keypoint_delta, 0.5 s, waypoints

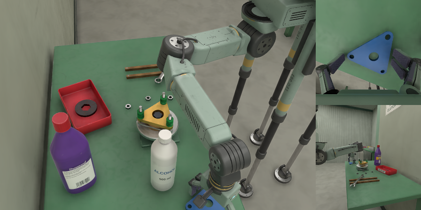R 166 807 372, 0 100 0, -65 0 76, 117. Base. Camera 816, 1 73 68, 100 -2 0

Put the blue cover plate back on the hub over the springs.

R500500500486500517514500483 B500500500
